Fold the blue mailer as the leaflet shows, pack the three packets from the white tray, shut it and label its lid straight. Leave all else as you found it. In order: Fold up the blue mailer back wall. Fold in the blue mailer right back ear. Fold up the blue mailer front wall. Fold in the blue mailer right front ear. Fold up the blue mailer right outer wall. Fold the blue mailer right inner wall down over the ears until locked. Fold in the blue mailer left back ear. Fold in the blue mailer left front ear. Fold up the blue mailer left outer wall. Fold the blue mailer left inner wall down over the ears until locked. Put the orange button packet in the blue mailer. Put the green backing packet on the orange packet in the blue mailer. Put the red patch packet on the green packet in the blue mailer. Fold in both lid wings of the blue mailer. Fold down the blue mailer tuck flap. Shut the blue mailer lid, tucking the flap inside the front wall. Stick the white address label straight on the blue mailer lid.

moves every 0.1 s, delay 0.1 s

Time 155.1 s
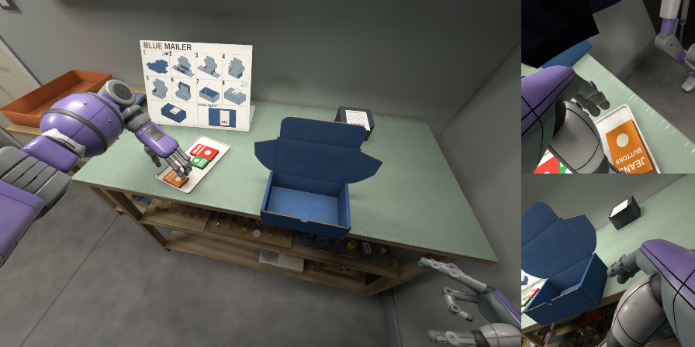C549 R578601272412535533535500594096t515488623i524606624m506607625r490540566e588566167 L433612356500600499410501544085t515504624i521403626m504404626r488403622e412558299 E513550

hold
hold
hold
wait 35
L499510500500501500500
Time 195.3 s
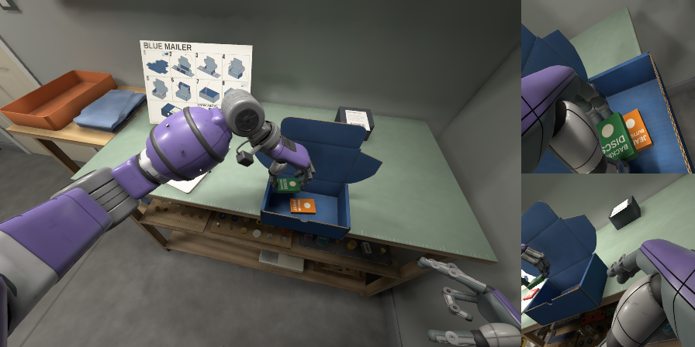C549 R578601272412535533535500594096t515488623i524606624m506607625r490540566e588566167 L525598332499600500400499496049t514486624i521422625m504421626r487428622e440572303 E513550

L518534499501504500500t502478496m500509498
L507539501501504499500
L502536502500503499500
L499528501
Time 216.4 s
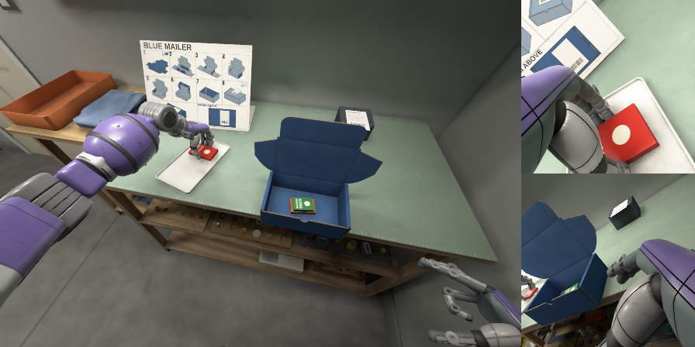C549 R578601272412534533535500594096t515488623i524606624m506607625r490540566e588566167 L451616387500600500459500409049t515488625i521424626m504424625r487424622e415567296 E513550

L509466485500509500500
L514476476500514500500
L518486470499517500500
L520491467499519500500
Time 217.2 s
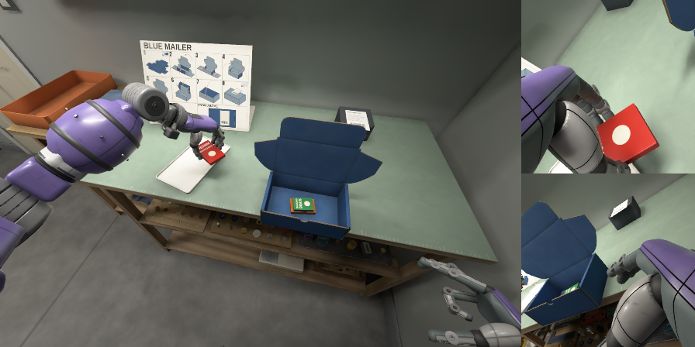C549 R578601272412534533535500594096t515488623i524606624m506607625r490540566e588566167 L466601363500600501422500437049t515488625i521424626m504424625r487424622e404563289 E513550

L520493467499519500500
L521493467499520500500
L522492467499520499500
L526493467499519499500
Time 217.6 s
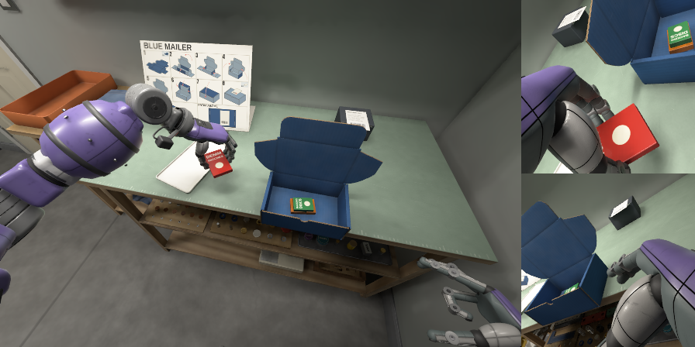C549 R578601272412534533535500594096t515488623i524606624m506607625r490540566e588566167 L475598349500600500408500462049t515488625i521424626m504424625r487424622e403563288 E513550

L532494468499518500500
L540496473500515500500
L545498479500512500500
L551500484499509500500
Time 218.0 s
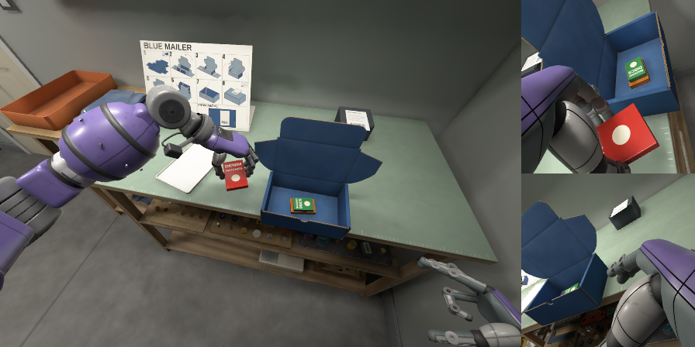C549 R578601272412535533535500594096t515488623i524606624m506607625r490540566e588566167 L491596337500600500401500484049t515488625i521424626m504424625r487424622e411566293 E513550

L552501489499506500500
L553502491500505499500
L554502492500504499500
L553503493500504500500
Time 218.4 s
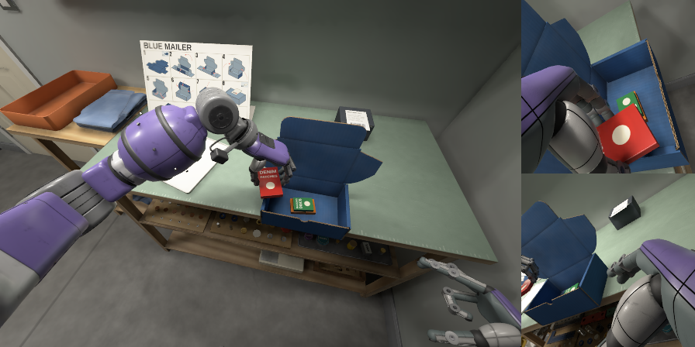C549 R578601272412535533535500594096t515488623i524606624m506607625r490540566e588566167 L514597333500600500400500492049t515488625i521424626m504424625r487424622e428571300 E513550

L551506493500504500500
L539517495500505499500t501477496i500513498m500506499
L527528498501505499500e520507499
L512534501501504500500
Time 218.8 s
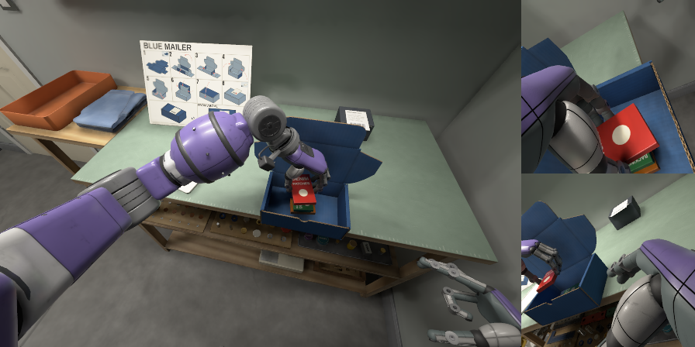C549 R578602272412535533535500594096t515488623i524606624m506607625r490540566e588566167 L531604331500600500400500499049t515488624i522424626m504424625r487424622e443573303 E513550

L503533501500503500500
L500527500500502499500
L499517500
L499509500
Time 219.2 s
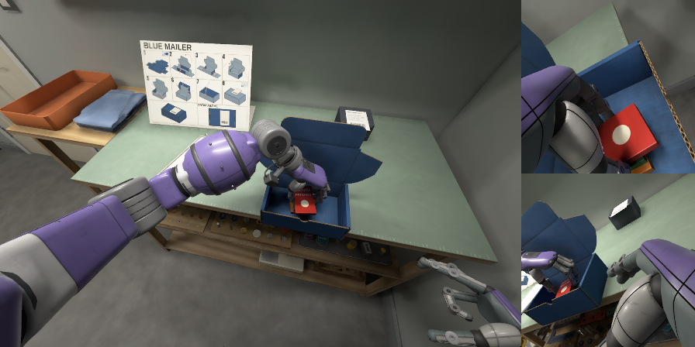C549 R578601272412535533535500594096t515488623i524606624m506607625r490540566e588566167 L533615332500600500400500503049t515488624i522424626m504424625r487424622e444577301 E513550

hold
hold
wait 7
Lt501479497i499512498
Lt500490499i500505499m500503499r500502500
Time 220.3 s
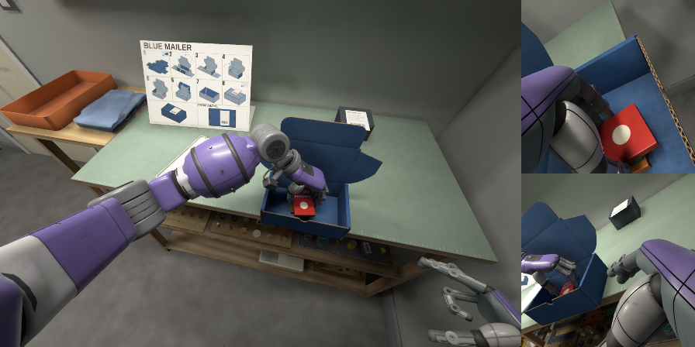C549 R578602272412534533535500594096t515488623i524606624m506607625r490540566e588566167 L532616332500600500400500502049t515488624i521424626m504424625r487424622e444577300 E513550

Lt500501500i500499500m500499500r500499500
hold
Lt500501500i500498500m500498500r500498500
Lt500501500i500498500m500498500r500497500
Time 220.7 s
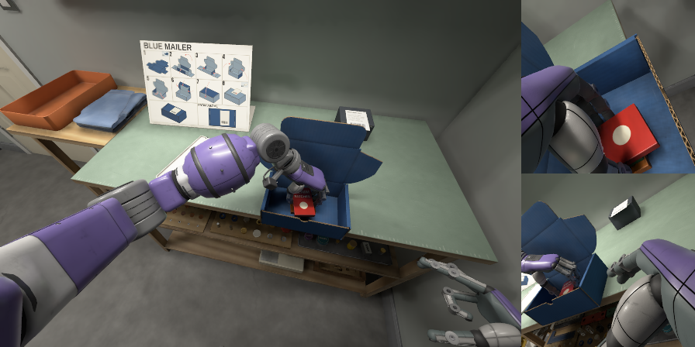C549 R578602272412534533535500594096t515488623i524606624m506607625r490540566e588566167 L532616332500600500400500502054t515491624i521422626m504422625r487423622e444577300 E513550

Lt500503500i500496500m500496500r500496500
Lt500507500i500491500m500491500r500490500
Lt500504500
Lt500501500
Lt500498500
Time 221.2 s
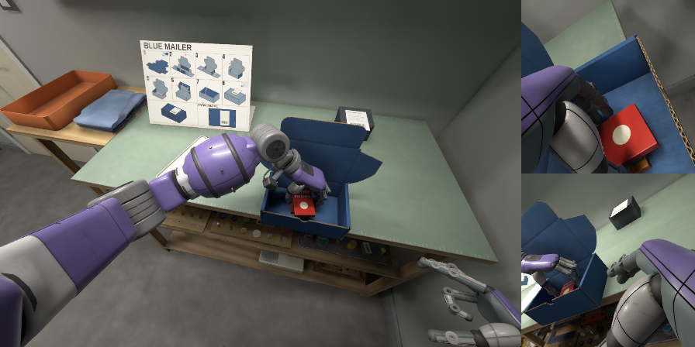C549 R578602272412534533535500594096t515488623i524606624m506607625r490540566e588566167 L532616332500600500400500502067t515496625i522413626m504414625r487413622e444577300 E513550

hold
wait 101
R501499507t500510501i500493501m500495500 L500483499500499500500t500496500i499503500m500504500r500504500
R503498514500501499500t500515501i500487501m500490500 L499465499500497500500t500491500i499508500m500509500r500509500
R504497517499501498500t500517501i500485501m500487500 L494459500500496500500t500488500i500511500m500512500r500512500
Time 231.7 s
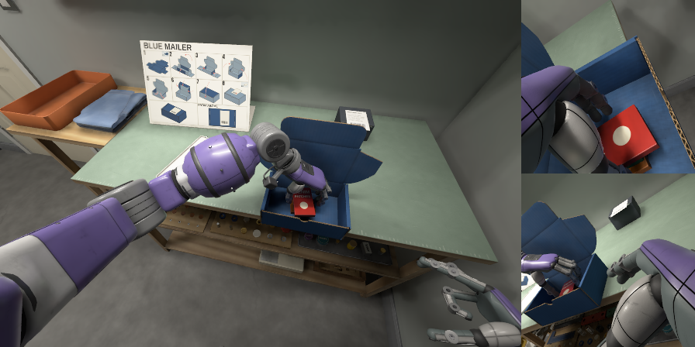C549 R578601274412535533535500594095t515493624i524602625m506604625r490540566e590567169 L532611331500600500400500501063t515492625i521414626m504415625r487414622e443575302 E513550

R504497517t500515500i500488500m500487500 L487462500500496500500t500489500i500511500m500512500r500512500
R503497517t500514500i500488500m500487500 L470474503500496500500t500490500i500512500m500511500r500511500
R503497517500501498500t500513500i500488500m500488500 L455487506500496501500t500492500i500506500m500505500r500505500
R503497517t500512500i500488500m500488500 L446495507499495501500t500497500i500505500m500504500r500504500
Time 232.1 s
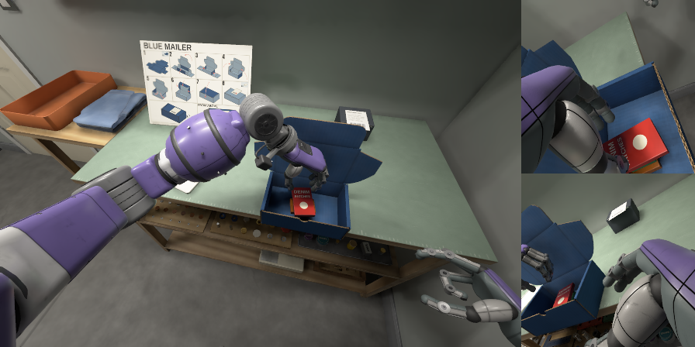C549 R580600281413536533535500594059t515512624i524585625m506587625r490540566e595567174 L523598332500600501400500495035t515479625i521428626m504429625r487429622e433571302 E513550

R503497516499501499500t500510500i500488500m500488500 L445497508499495500500m500501500
R504497517499501499500t500508500i500489500m500488500 L444498508500496500500t500496499i500505499m500503500
R504498517499501498500t500501500i500495500m500490500e515496513 L447498508499496500500t500498500i500501500m500501500
R504498517t500501500i500497500m500495500e515495514 L450497510497493498500
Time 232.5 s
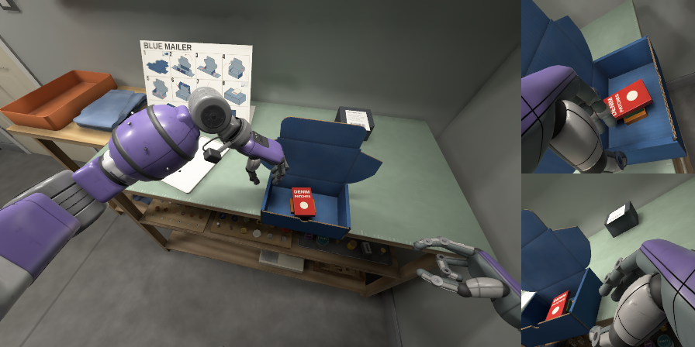C549 R581599289414539534537500593033t515524624i524570625m506573625r490540566e601566180 L500596335500600501401500488028t515475624i521433625m504432625r487431622e414567295 E513550

R504497517500501499500t500498500m501500500 L456496511495489495500
R504497517500501499500t500507499i500495499m500498499r500500499 L468495510493486493500
R504498517499501498500t500501500i500499500m500499500r500501500 L479496509492485492500
R504497517t500504500i500498500m500497500 L488496509492485491500
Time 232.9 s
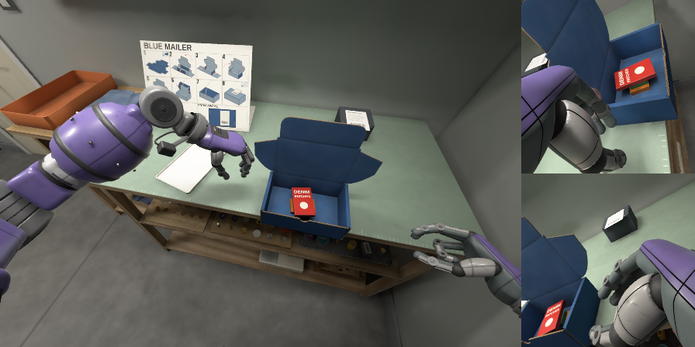C549 R583598296415540534537500593027t515525624i524567625m506569625r490540566e606565186 L483594339509599493405507471028t515475625i521432626m504432625r487431622e403564287 E513550

R503497516500501499500t501511498i499495499m500494499r500500498 L493496509492486491500
R503497517500501499500t500501500i500499500m500499500r500499500 L495496508491486490500
R504497517499501498500t500497501i500502501m500502501 L496496507491485490500
R504497516i501504501r500500501 L497497507492485491500
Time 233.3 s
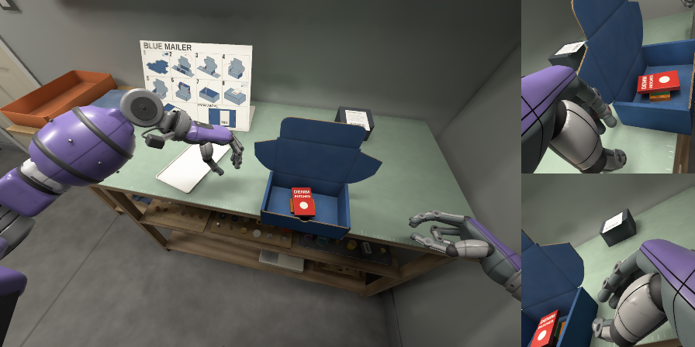C549 R584597303416542535538500592019t516531623i523565625m506565624r490540565e611564192 L481592342526595484415515450028t515475625i521432626m504432625r487431622e400565283 E513550

R504497516500501498500i500503500 L498497507492485490500e493499492
R504498516 L498496507492486490500
R504498517499501499500 L497496507491486490500
R503497517499501499500 L498496506491486490500
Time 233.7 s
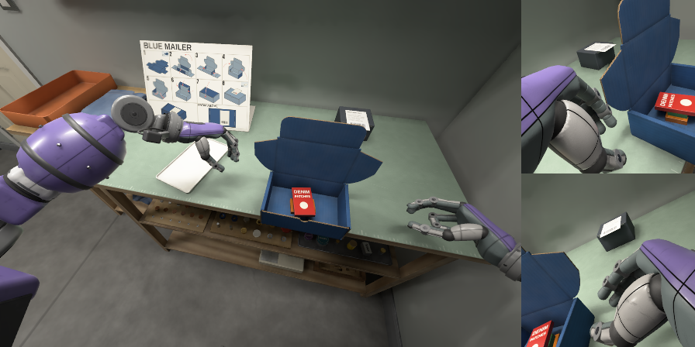C549 R586596310417544535539500592027t515526625i524568625m506568626r490540566e614562199 L480590345543588481430519431028t515475625i521432626m504432625r487431622e398565280 E513550

R504497517499501498500e509492517 L498497506492485490500
R504497517e508493516 L498497506492485491500
R503497516500501499500 L498497506492486491500
R503498516500501499500 L498497506492486490500
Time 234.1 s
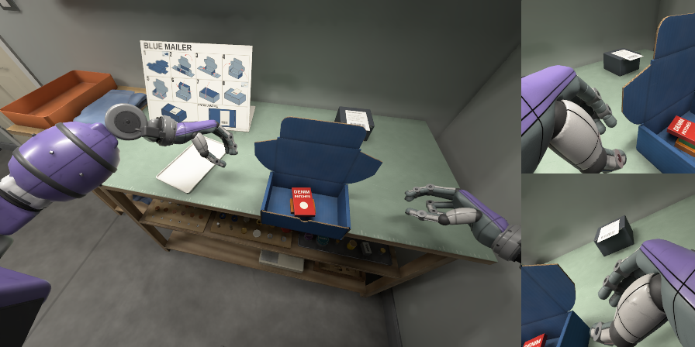C549 R588595318419546535540500592028t515526625i523569625m506568626r490540566e617560206 L480588348560578481450518415028t515475625i521432626m504432625r487431622e396566276 E513550

R504498517499501498500 L498497506492486490500
R504497517 L498497506491485490500
R504497517500501498500 L498497506491485490500
R503498516 L498497505492485490500
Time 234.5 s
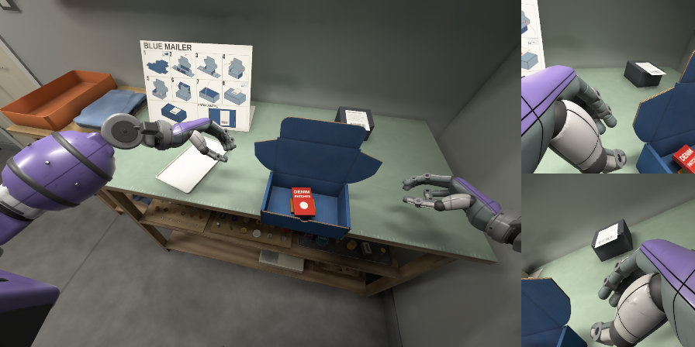C549 R589594325420548536541500591028t515526625i523569625m506568626r490540566e618560213 L480586351574566487472512405028t515475625i521432626m504432625r487431622e394566272 E513550

R503497516499501499500 L498497505492486491500
R503497517499501499500 L498497505492486490500
R504497516500501498500 L499497505492486491500
R502499509 L500498503495491494500
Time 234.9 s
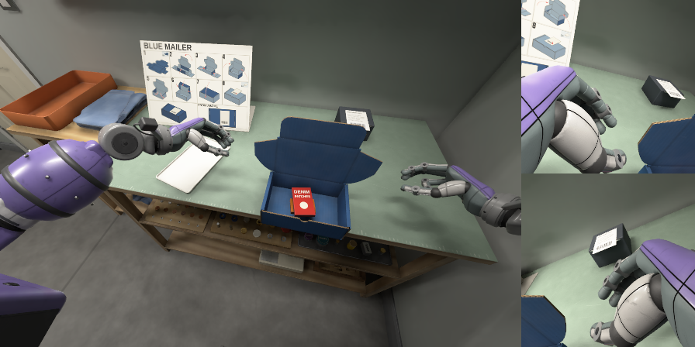C549 R590593332421550536542500591028t515526625i523569625m506568626r490540566e618562219 L479585353585553496494503400028t515475625i521432626m504432625r487431622e393567269 E513550

hold
R500500500
hold
hold
hold
